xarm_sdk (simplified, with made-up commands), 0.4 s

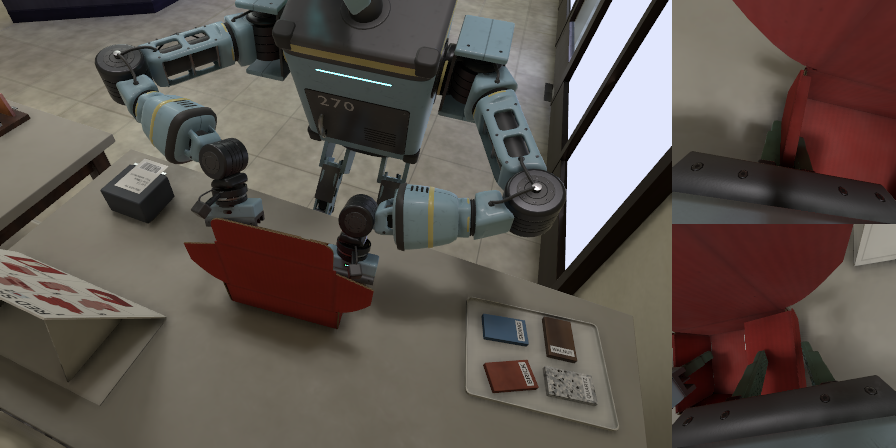R 519 -119 94, 40 25 -88, 16 -97 -20, 48. L 511 110 22, 40 3 -92, 7 -100 0, 10. Base. Camera 937 205 778, -63 -18 -76, -32 95 4
right.set_servo_cartesian([519.4, -119.4, 93.6, -166.9, -25.0, 3.7])
right.set_gripper_position(369)
left.set_servo_cartesian([511.2, 110.1, 21.9, -180.0, -23.8, 3.9])
left.set_gripper_position(75)
base.move(0.0, 0.0, 0.0)

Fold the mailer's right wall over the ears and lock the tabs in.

right.set_servo_cartesian([526.8, -108.5, 81.1, -172.4, -25.2, 3.7])
right.set_gripper_position(361)
left.set_servo_cartesian([512.8, 109.7, 11.2, -180.3, -24.7, 3.7])
left.set_gripper_position(69)
